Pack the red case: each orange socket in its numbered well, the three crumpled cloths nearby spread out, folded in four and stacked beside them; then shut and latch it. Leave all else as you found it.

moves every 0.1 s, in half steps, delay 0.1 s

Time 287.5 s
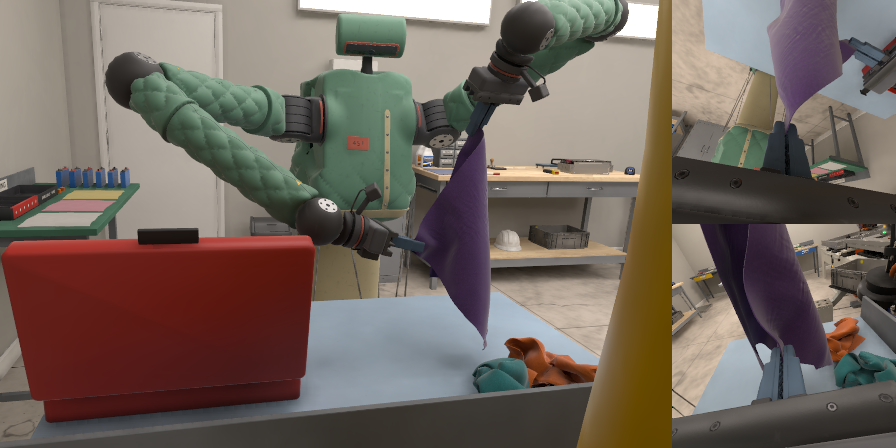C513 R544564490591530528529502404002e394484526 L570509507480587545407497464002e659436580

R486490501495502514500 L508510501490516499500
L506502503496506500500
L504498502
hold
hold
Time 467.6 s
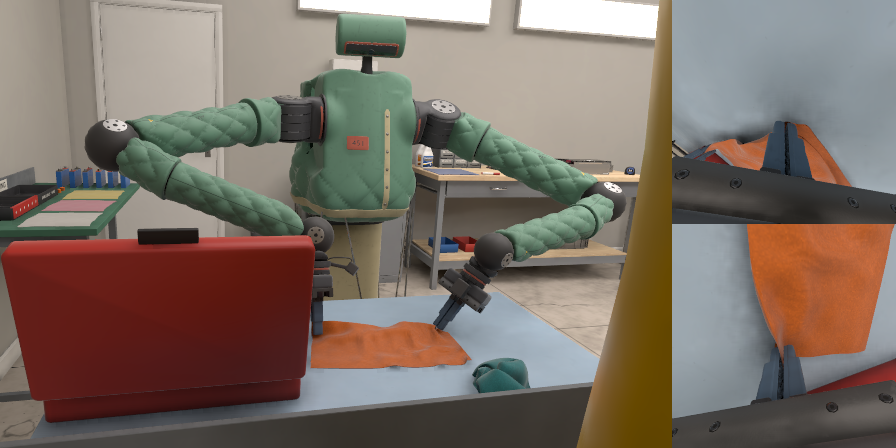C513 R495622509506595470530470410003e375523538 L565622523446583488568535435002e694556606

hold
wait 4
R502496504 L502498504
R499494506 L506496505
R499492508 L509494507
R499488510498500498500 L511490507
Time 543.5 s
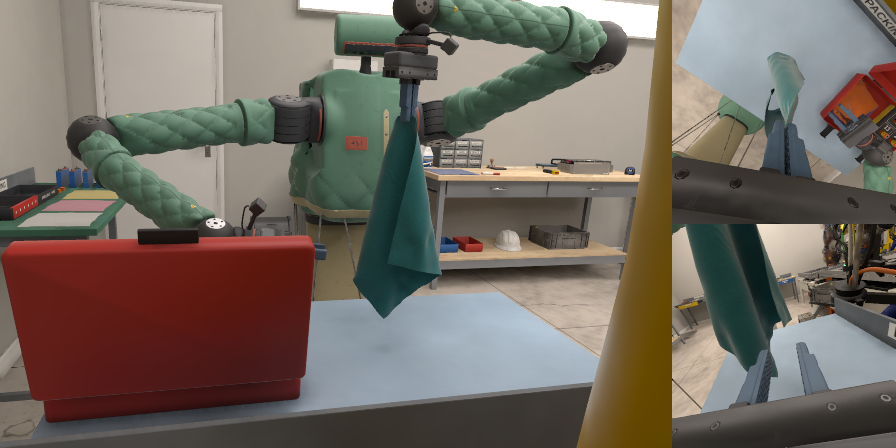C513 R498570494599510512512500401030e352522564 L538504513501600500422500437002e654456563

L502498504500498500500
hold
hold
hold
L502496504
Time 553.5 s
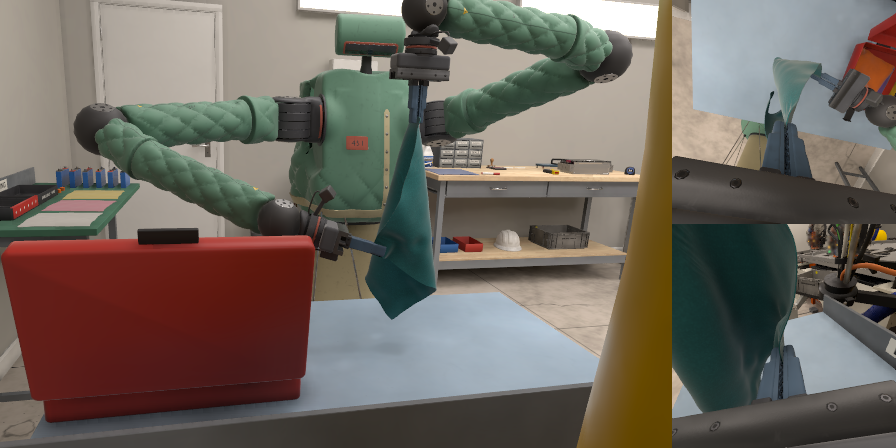C513 R527567493596527501503491400002e367511546 L542504511500600500402500483002e657462562

R477480490499498516500 L516500495498536500500e503524492
R479478490499498516500 L518500496498534500500
R481476490498498518500 L520500496498534500500
R481474490498498520500 L523500494498534502500
R481474492498498520500 L523500492498534502500
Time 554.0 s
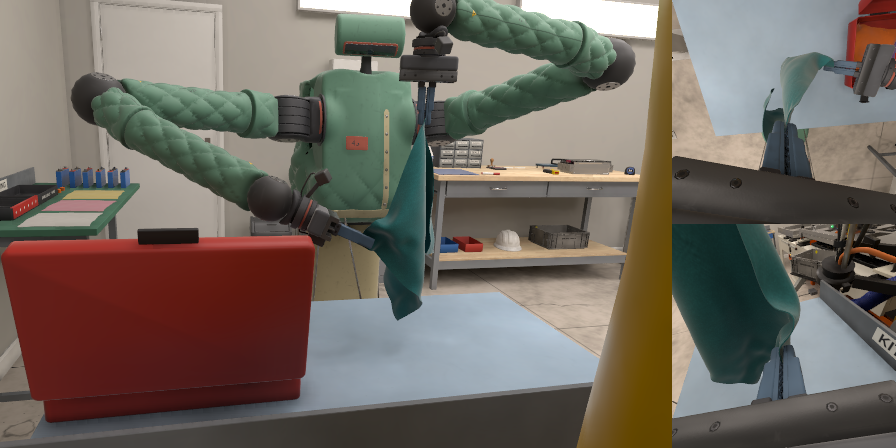C513 R521562489591541502506491401002e367494546 L547505508499600499401499515002e661467563

R479474492498498520500 L523500492496534500500
R477474492498498520500e521444494 L521500494496534500500
R479474490498498520500e512458497 L521500494498534502500
R479474490498498520500e514466495 L523502492498534502500
R481474490498498522500e517466493 L523502490496534502500
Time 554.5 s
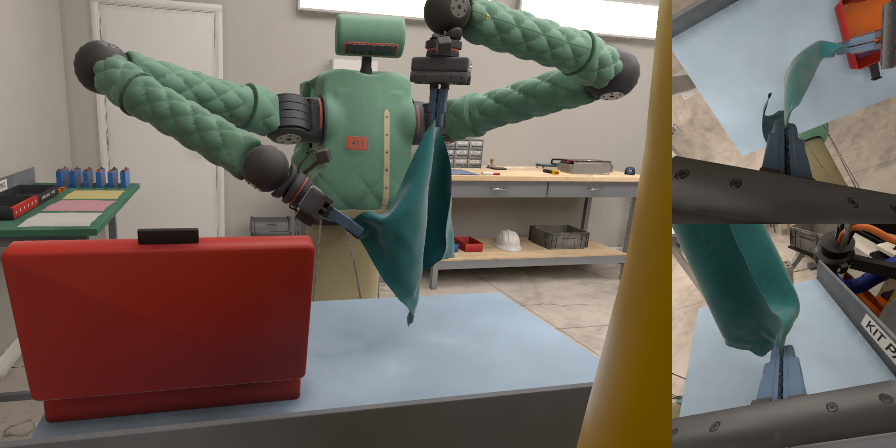C513 R514555485581558502509491401002e369478548 L553506505497600496413499549002e665473564

R483474488498498524500e521468490 L525506490496532502500
R485474487498498528500e527462486 L527510486496532504500
R487474485499498532500e534460481 L527514484493532505500
R489474483499498532500e540460477 L530516483493530505500
R489472483497496534500e542462476 L530518483493530505500
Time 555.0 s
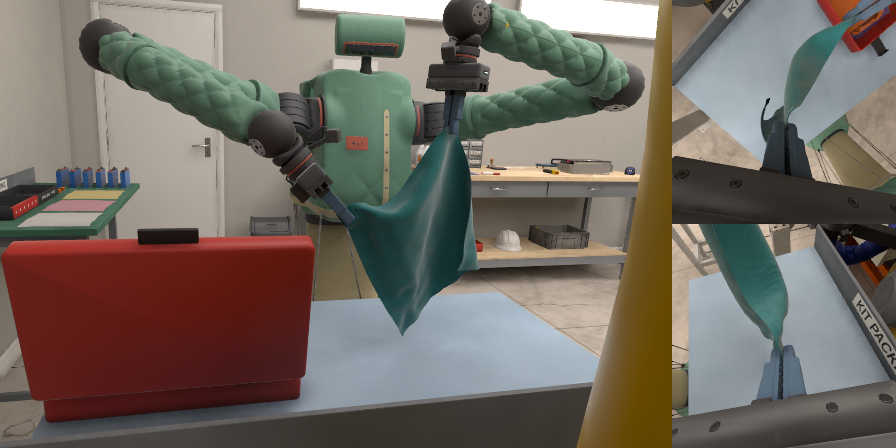C513 R509549481563578503513493401002e374466547 L560510500492599493431499572002e671479567

R487470483497496536500e544466474 L530520481493530507500
R487472483497498536500e547470472 L528518482493530507500
R487472483497498534500e547478470 L528520482493530507500
R489470483497498534500e551482466 L530522481493530507500
R493472483497496534500e553486463 L528530476495528510500
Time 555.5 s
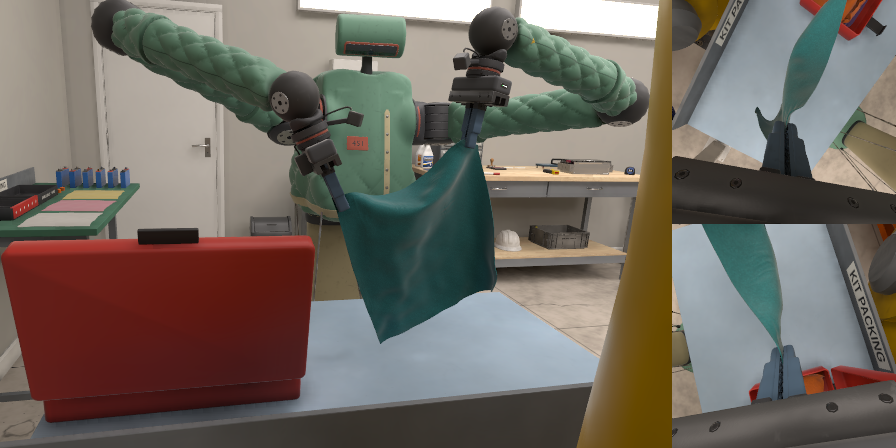C513 R506543476537593502517495402002e383458543 L567516495483598491452500588002e677489571

R496474482497496534500e556492461 L528540474495526510500
R500480480497498532500e560494459 L531552473495524512500
R504482480497498530500e566484462 L529558472495522514500
R505482484498498528500e569476464 L527556472495520514500
R503484488498498526500e559488467 L524548476495516510500
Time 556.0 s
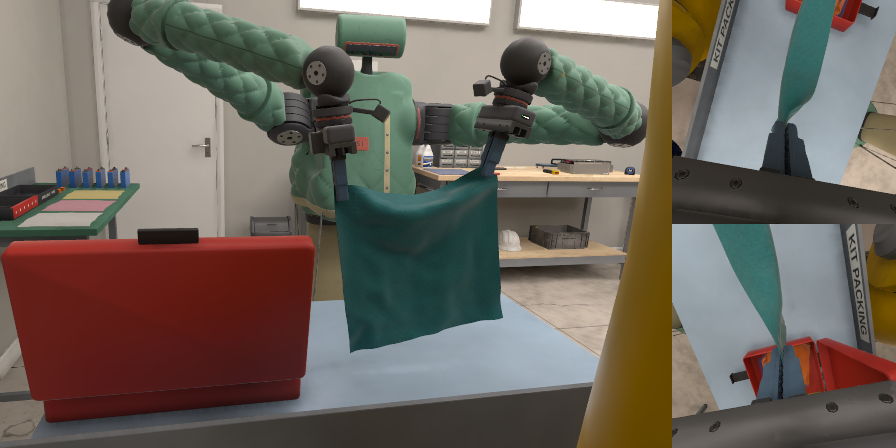C513 R506538470510600500520498402002e396452536 L574530486471595492472499596002e682502574

R503486492498498520500e545506468 L518536483495512508500
R500492496499498512500e531516473 L509522493497508506500
L502508498498504502500
R498496502
hold
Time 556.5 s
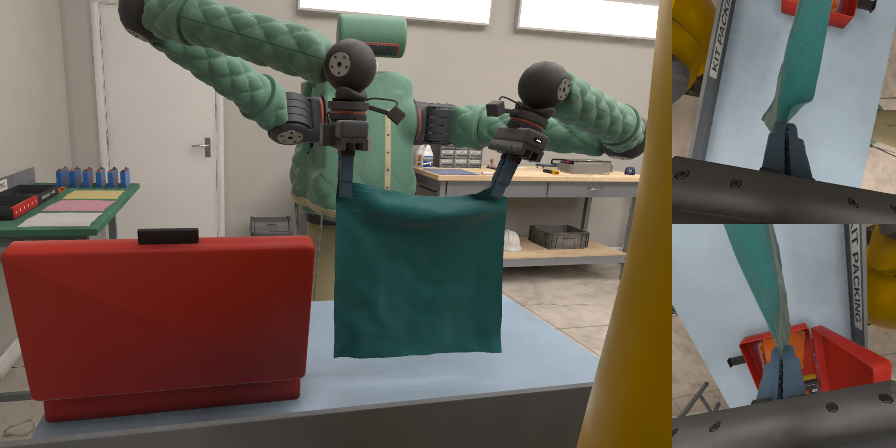C513 R506536468500600500522500402002e400452534 L577537483466594492478500598002e684507576

hold
hold
hold
L502498502
hold
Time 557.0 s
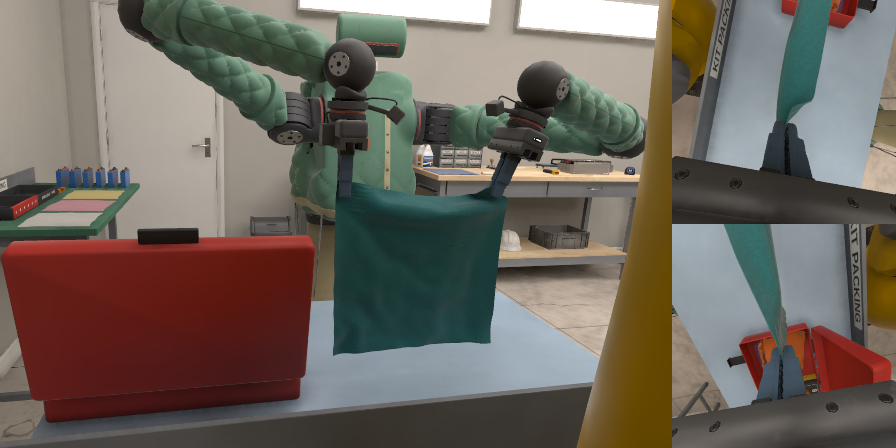C513 R506536468500600500522500402002e400452534 L577537483467594492478500598002e683507576

L500498502
hold
hold
hold
hold
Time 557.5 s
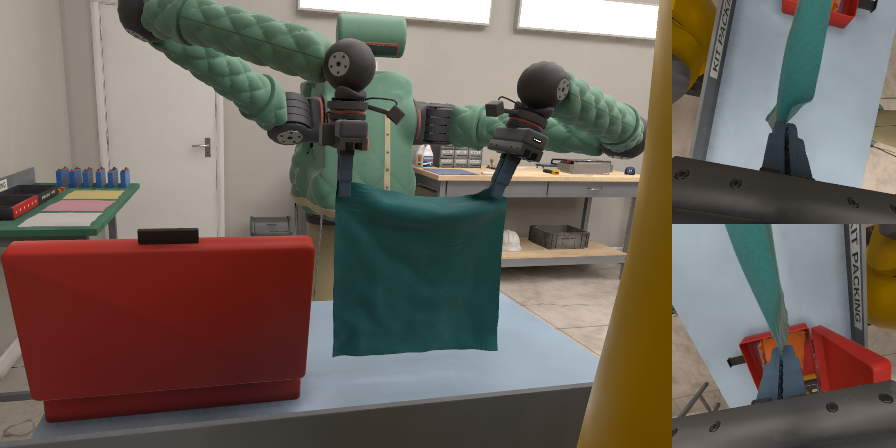C513 R506536468500600500521500402002e400452534 L577537483467594492478500598002e683507576

hold
hold
hold
hold
hold
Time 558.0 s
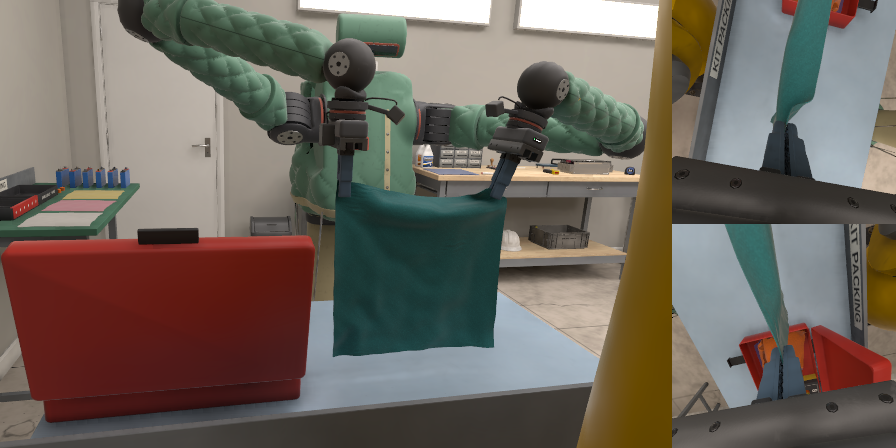C513 R506536468500600500521500402002e400452534 L577537483467594492478500598002e683507576

hold
hold
hold
hold
hold
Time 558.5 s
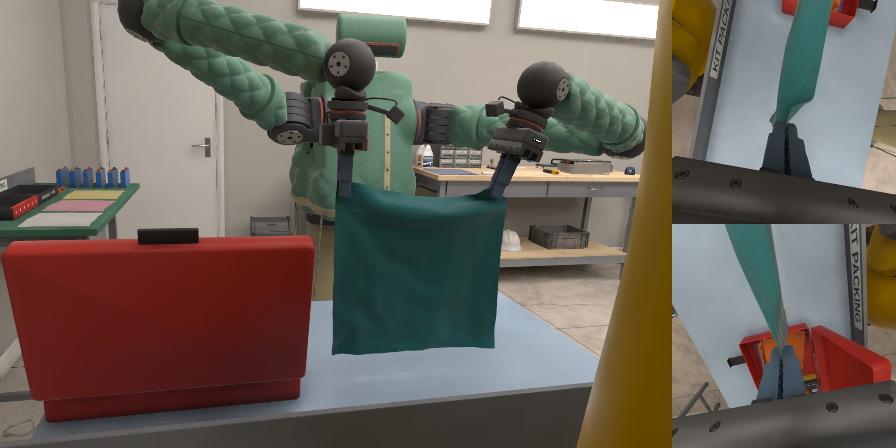C513 R506536468500600500521500402002e400452534 L577537483467594492478500598002e683507576

hold
hold
hold
R502498500 L502498498
R502502496 L503500494500502500500
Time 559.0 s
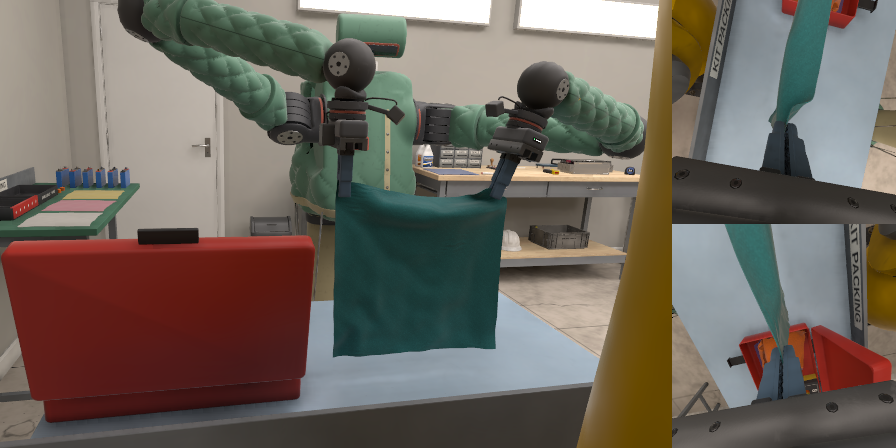C513 R506537467500600500522500402002e400452533 L577537483467594492478500598002e683508575

R501506488 L505504490
R502508482 L505508484
R504510480 L506512480
R504512478500500500500 L508512479500500500500
R502512476 L508512477e483504482
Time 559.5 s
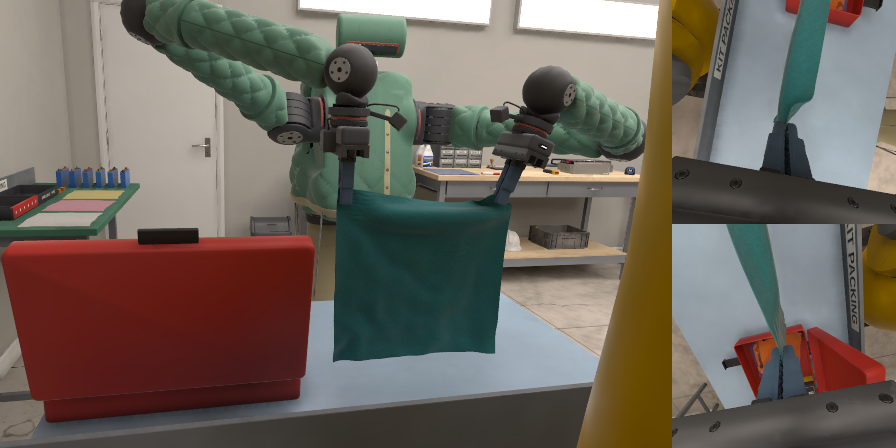C513 R507540462500600500521500402002e403455531 L578540478466594493479500598002e682509574

R502512476 L506510478e483506482
R502512476e532518475 L508510479
R502514480 L508514481
R503514490 L507514491
R498522504 L504522504
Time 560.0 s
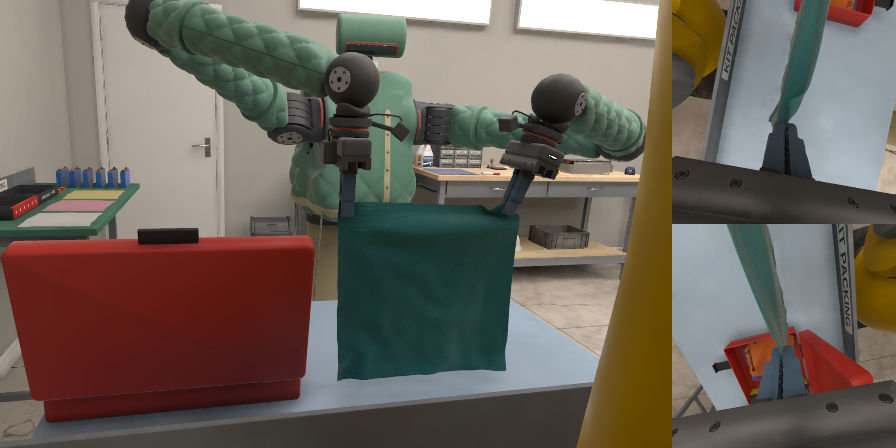C513 R507545456500600500521500402002e406457528 L580545472466594493479500598002e680510572

R496522520 L498520520
R493526534 L495524534
R490530543 L492530543
R490530545 L492532547
R490534545 L492534547502504498500
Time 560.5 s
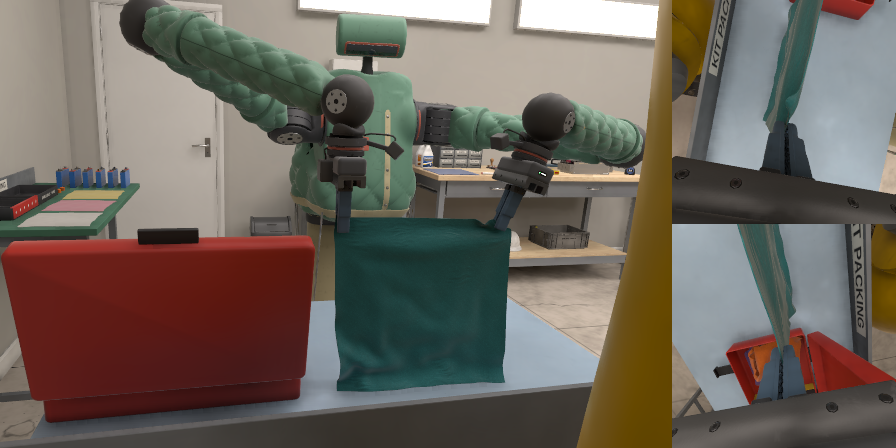C513 R505553464500600499521499402002e401460529 L578552480466594492479500598002e683514576

R490540547 L492540547
R490544549 L492544547500504498500
R490544549502498500500e485548491 L492546549498506496500
R489546551e483552490 L491548553498506496500
R487548553500498500500e489538493 L491548553498506496500
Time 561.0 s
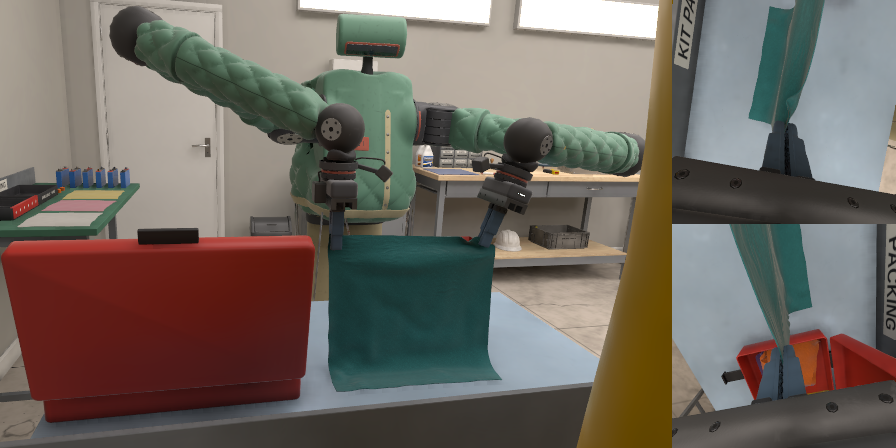C513 R503565477500600500522500402002e395467530 L575565493468595493483501599002e687520581

R489546553500496502500 L491548553498508496500
R489548553 L491548553500508496500
R489548551500498500500e493538493 L491548551500506496500e503520508
R490546547500498500500e483558492 L492546549500506496500e505518507
R493528532e493548491 L495526532
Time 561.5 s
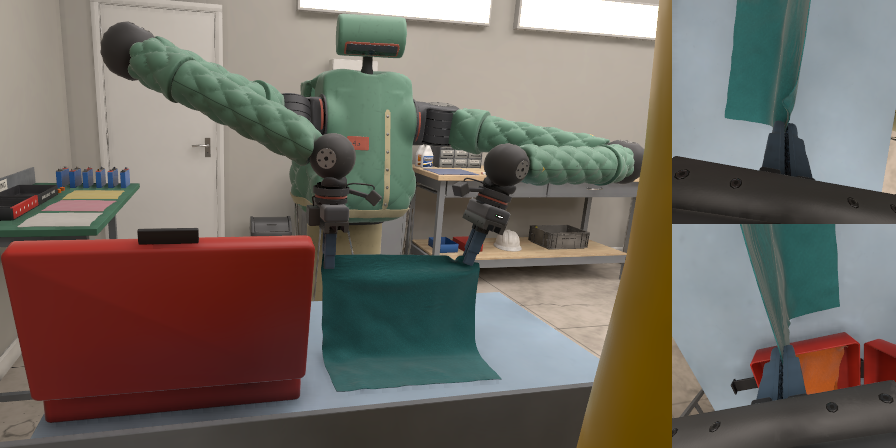C513 R500579490500600500524500403002e389476531 L573579506471596495489502599002e690525585

R497508512e505524490 L499506510
Re509508491 L502498502
hold
hold
R496518524 L498518524498502498500
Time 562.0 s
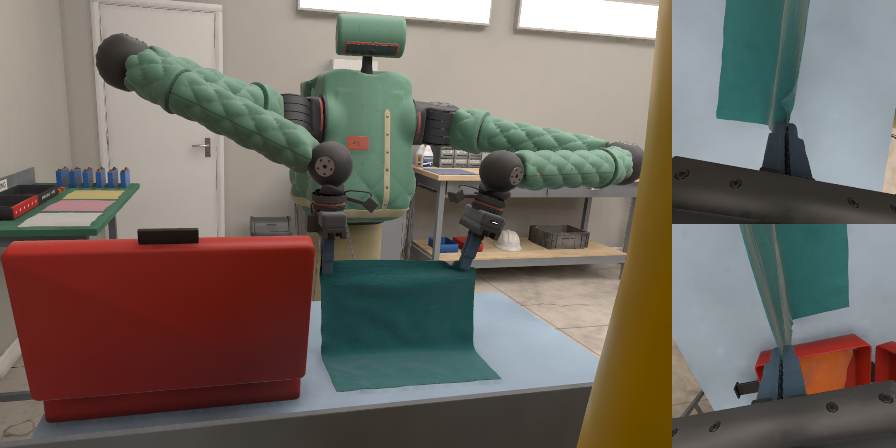C513 R499580492500600500524500403002e388478531 L572580507471596495490502599002e690526585

R490540545500498500500 L492540545498506496500
R487550555500496500500 L489550555498508496500
R489546551e488552497 L491548551498506496500
R489548551e488558497 L491550551498506496500
R489550551500498500500 L491550551498506496500
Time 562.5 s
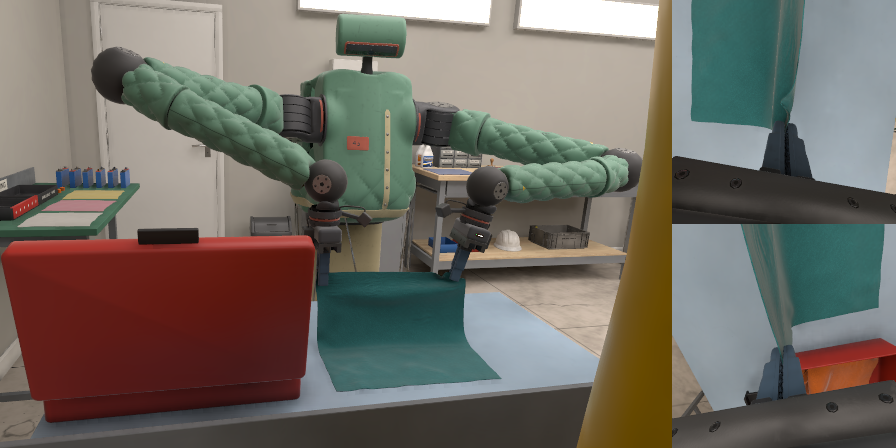C513 R497593504500600500526500403002e384488532 L570593520474596495495504600002e691532589

R489548551500496500500e498540496 L491548551498506496500
R490546549e488558501 L494546550500506496500
R490542545500496502500e492554499 L494540546500508496500
R490542543 L492540541498508496500
R493536539500496500500 L493536539498506496500
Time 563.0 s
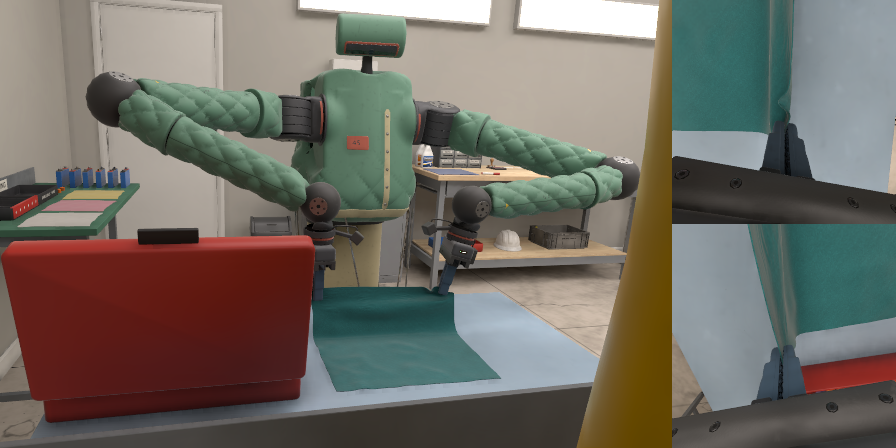C513 R494606516500600500529500404002e380499533 L567605532477597495501505600002e691538591

R493534538500494500500e496542502 L495534538501506494500
R493534536e494552503 L495534536501508494500
R493534536500496500500e496540500 L495534536499508494500
R493532536500494500500e502528498 L495532534498506496500e492512495
R493530536500494500500e502528500 L497530534500506496500
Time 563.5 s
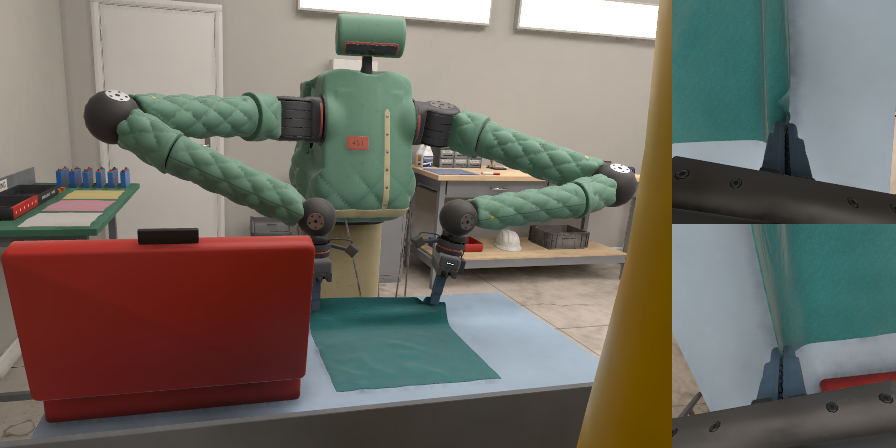C513 R492615525500600501533500406002e377509535 L565615541481598496508505600002e690542591

R493526534500494502500e500536502 L497526534500506496500
R493524532e495542506 L495522532498506498500
R496520528500496500500e495534506 L496518528498506498500
R496512524498496500500 L498512522
R496508518498496500500 L501508516500502500500
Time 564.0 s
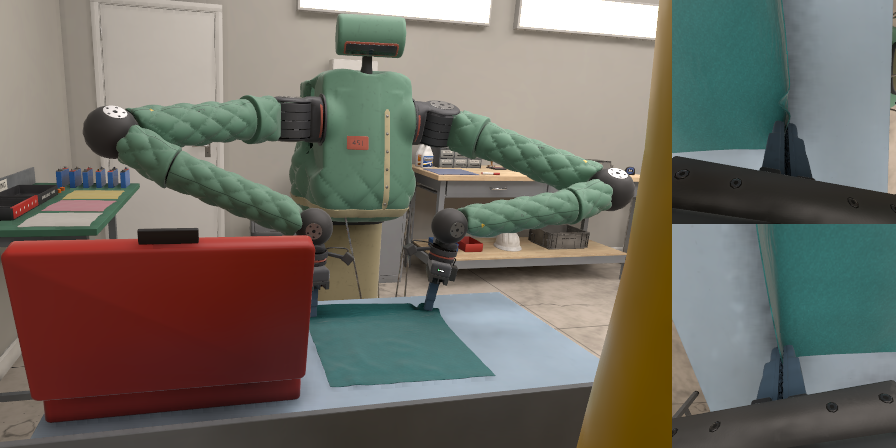C513 R490622533500600500537500407002e375516538 L563622549483598496513506599002e690545592

R499504510 L501504510500502500500
L501502506
R500498504
hold
hold
R500498502
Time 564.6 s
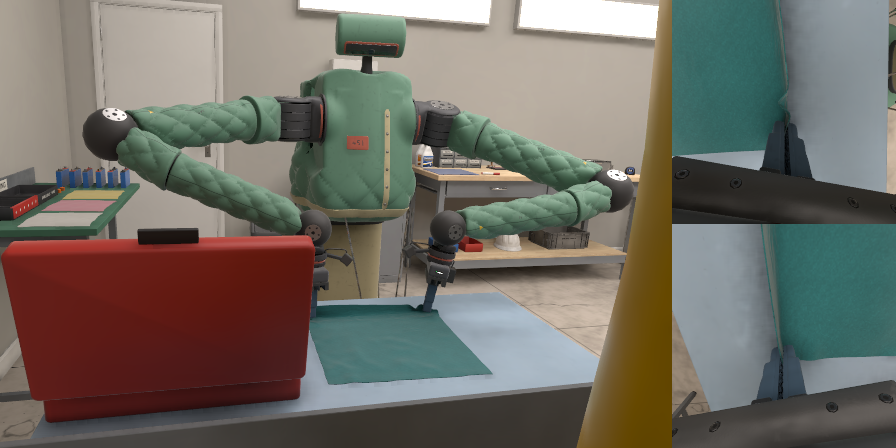C513 R490623534500600500537500407002e375517538 L563622550483598497513506599002e690546592

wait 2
R502492498 L502492498500500502500
R503488490 L505488490500498504500
R506480480 L508480481499494508500
R506470472500500502500 L509472471501492510500
R509464467 L509464463501490512500
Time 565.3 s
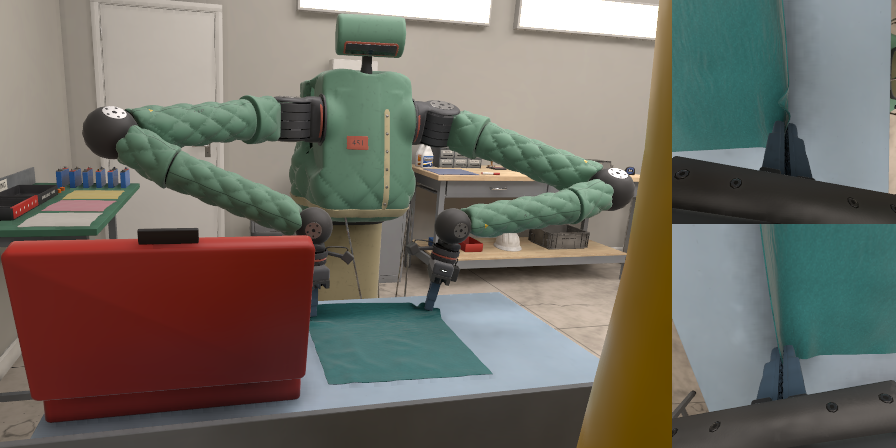C513 R491619530500600500537500407002e375515537 L564619545478597496509506599002e692544594

R509460463500502500500e513474487 L510460459499488516500
R509460461e515478487 L510460457499488516500
R509458461500502502500e513480487 L512460457501488516500
R509460463 L510460457501488516500
R510464459500502500500 L510462457501488516500
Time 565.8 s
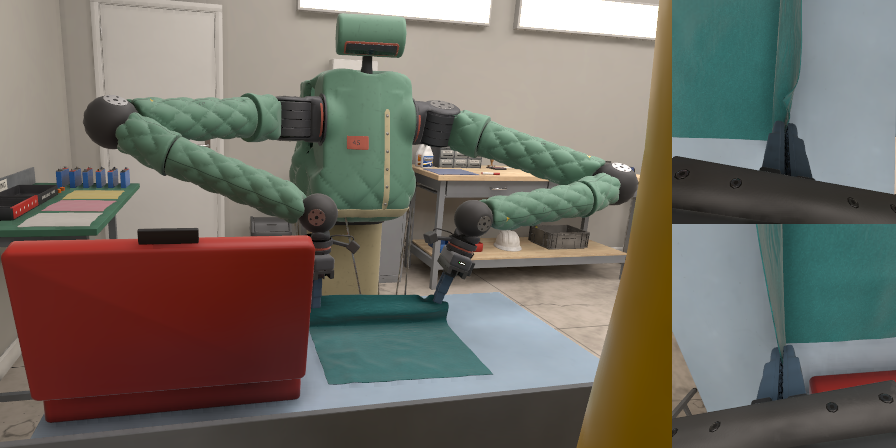C513 R494608519499600501536501407002e377509536 L567609533464593494497506600002e695541598

R510468457504502500500 L512468455505486516500
R510470455506502503500 L510470451506486519500
R510476453508502503500e532486475 L513476447510488519500e498506498
R512482451510502503500 L513480445513488517500e491508487
R513484449512504503500 L511484447515488517500e487510483
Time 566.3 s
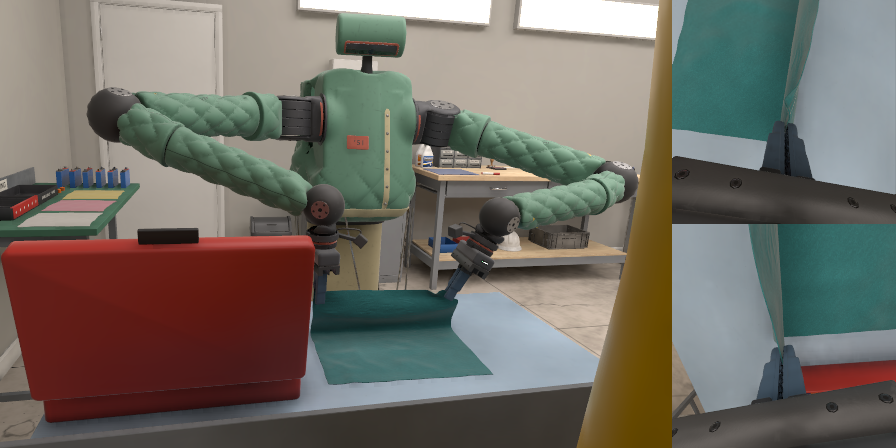C513 R496602505498600507533507406002e382505532 L570602519450587496485496599002e696541599

R510488451512504505500 L511488447515490515500
R510494451510504505500 L513494447513490513500
R510504455510504505500 L512504451511492509500
R510514459508506505500 L510514455512494505500
R510520459506506505500 L510520455512496503500
